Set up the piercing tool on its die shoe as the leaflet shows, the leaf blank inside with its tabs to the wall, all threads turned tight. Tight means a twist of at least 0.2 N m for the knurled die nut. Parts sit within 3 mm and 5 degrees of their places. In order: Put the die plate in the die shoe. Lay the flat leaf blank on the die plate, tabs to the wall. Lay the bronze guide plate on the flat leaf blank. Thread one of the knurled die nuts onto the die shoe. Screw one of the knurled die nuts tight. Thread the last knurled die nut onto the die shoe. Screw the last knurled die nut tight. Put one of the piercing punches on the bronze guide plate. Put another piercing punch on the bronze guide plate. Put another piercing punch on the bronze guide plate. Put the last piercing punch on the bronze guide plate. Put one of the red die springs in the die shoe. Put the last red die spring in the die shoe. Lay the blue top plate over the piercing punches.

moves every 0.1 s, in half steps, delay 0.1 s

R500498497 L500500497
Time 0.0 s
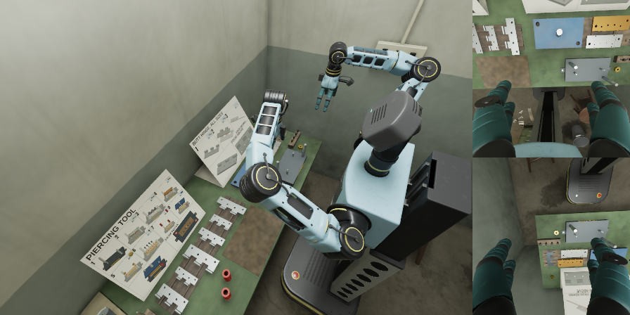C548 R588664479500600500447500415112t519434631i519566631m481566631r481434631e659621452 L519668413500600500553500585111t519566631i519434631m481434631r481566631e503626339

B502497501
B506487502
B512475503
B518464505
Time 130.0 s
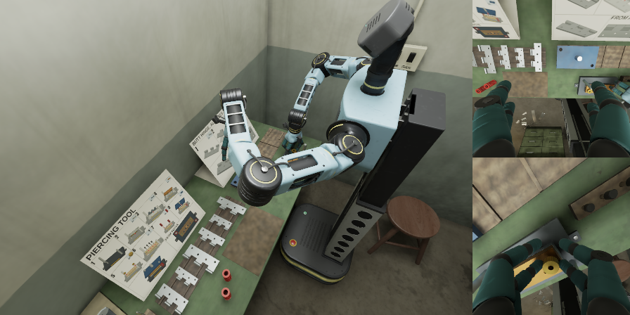C548 R553732466500600500584500554027t519477631i519521630m481520631r481479631e593645524 L484658404500600500549500587111t519566631i519434631m481434631r481566631e502611330

R488498481500354500500t500499500m500503500r500498500
R493498478500350500500m500501500e451468482
R497498477500348500500t500501500e450462480
R502498476498348501500i500499500
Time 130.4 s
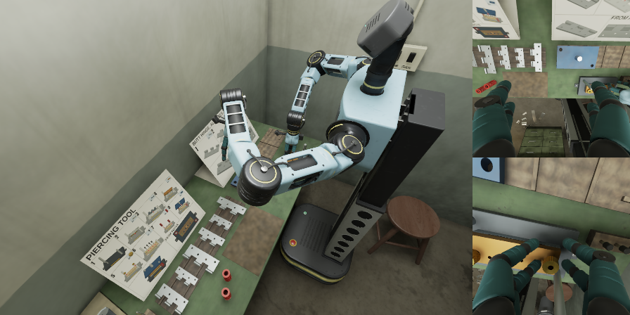C548 R551732463500600500518500598033t519475631i519524631m481524631r481476631e586641522 L484659404500600500549500587111t519566631i519434631m481434631r481566631e502611330

R507498477500348500500
R513500480500348500500
R517500482500356500500t500507500i500494500m500494500r500506500
R514500489499396498500t500513500i500488500m500488500r500512500
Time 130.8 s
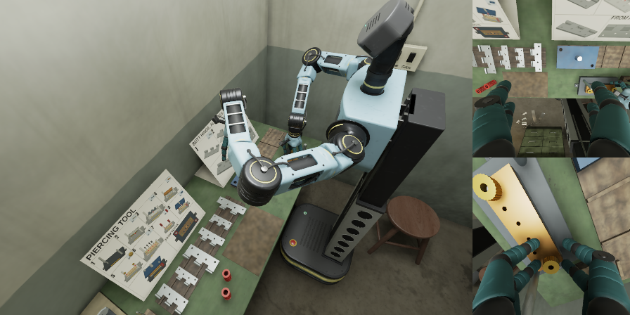C548 R552732459500600500436500577031t519476632i519523631m481524631r481476631e579635518 L484659404500600500549500587111t519566631i519434631m481434631r481566631e502610330

R509500496499450498500i500488500m500488500r500512500
R498498504500528500500t500504498i500494498m500494498r500506498
R493500510500590500500t500509494i500484491m500480490r500520490e519518511
R489500516500632500500t500517489i500472482m500466480r500534480
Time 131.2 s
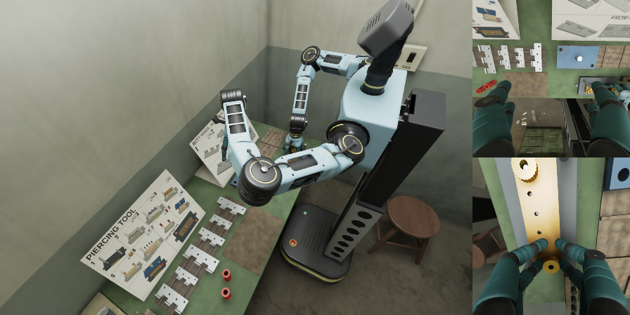C548 R553731459500600500421500561009t519487631i519512630m481518632r481481632e576633517 L484659404500600500549500587111t519566631i519434631m481434631r481566631e502610330

R490500520500646500500t500522486i500467476m500459472r500541472
R495498524500652500500t500515490i500477483m500461474r500539474
R501498524501652502500t500508495i500486491m500469482r500531482
R505498524501654502500t500502499i500495497m500477489r500523489e545530519
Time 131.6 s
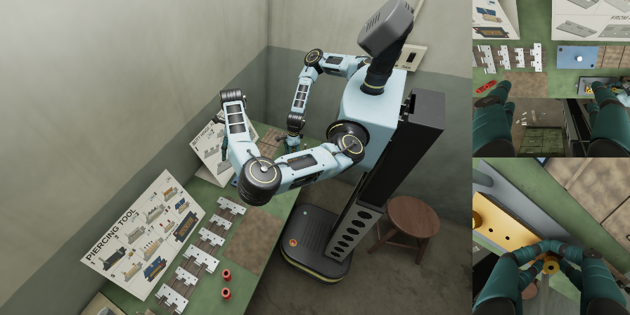C548 R551732462501600499492501600000t519493626i519503625m481517631r481482631e582638520 L484659404500600500549500587111t519566631i519434631m481434631r481566631e502610329

R510498523502652499500t500496501i500504501m500486494r500514494e543526517
R514498522502652499500t500490503i500514504m500496498r500504498e544526514
R518498517500644500500t500490504m500497499r500503499e543524513
R514498512500604500500t500491503i500512504m500499499r500502499
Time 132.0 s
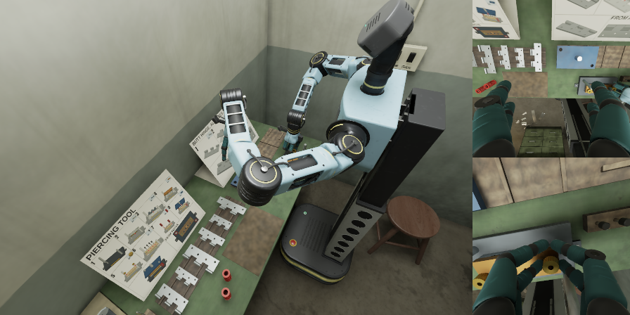C548 R553732466501600500571500570007t519487628i519510627m481518631r481481631e590643523 L484658404500600500549500587111t519566631i519434631m481434631r481566631e502610330

R506500505500548500500t500493502i500510503m500502500r500499500
R498500497500472500500t500493501i500509502m500505500r500497500
R490500490500410500500m500505500r500497500
R488500484500370500500r500497500
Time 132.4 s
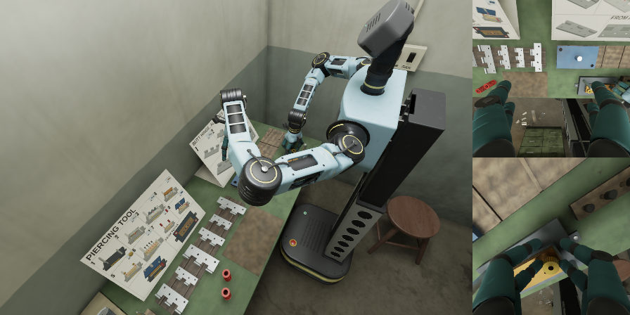C548 R553732466500600499585500553028t519477631i519522631m481521631r481478631e593645524 L484658404500600500549500587111t519566631i519434631m481434631r481566631e502611330

R488498481500354500500t500499500e452472484
R493498478501348502500r500499500e452468484
R497498477501348502500t500501500i500499500e453468481
R503498478498348501500e453464478
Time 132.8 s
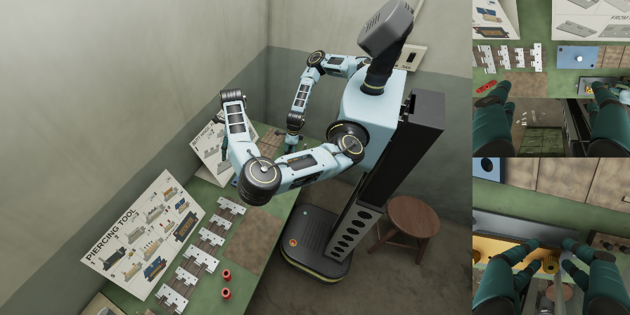C548 R551732463500600500518500598033t519476631i519524631m481524631r481476631e586641522 L484659404500600500549500587111t519566631i519434631m481434631r481566631e502611330

R509498478500348500500e458462482
R513498480500348500500
R517500482500358500500
R513500487499398498500
